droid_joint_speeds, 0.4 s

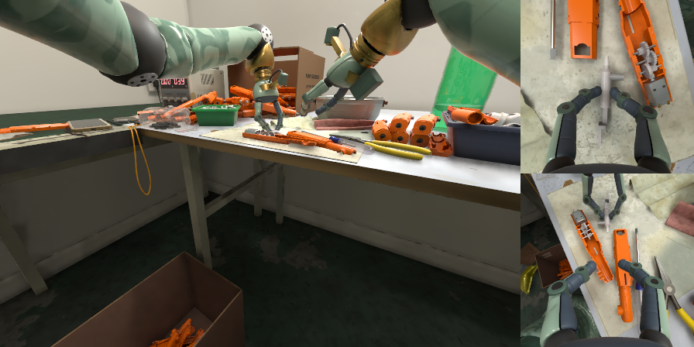R joints 69 3 -54 97 49 -77 97, 452 156 60, 31 64 -70, 90 -44 0, 22, tips 0 -17 96, 0 16 97. L joints 83 43 -57 62 89 -104 -10, 499 254 12, -15 -31 -94, -89 45 0, 7, tips 0 7 96, 0 -10 97. Torso joints 181. Head 32 23. Camera 119 49 96, 78 48 -39, 52 -85 0

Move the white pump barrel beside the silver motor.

[0.00, 0.00, 0.00, 0.00, 0.00, 0.00, 0.00, 0.74, 0.000, 0.000, 0.000, 0.000, 0.000, 0.000, 0.00, 0.00, 0.00, 0.00, 0.00, 0.00, 0.00, 0.84, 0.000, 0.023, 0.006, 0.000, -0.027, 0.006, 0.000, 0.00, 0.00]
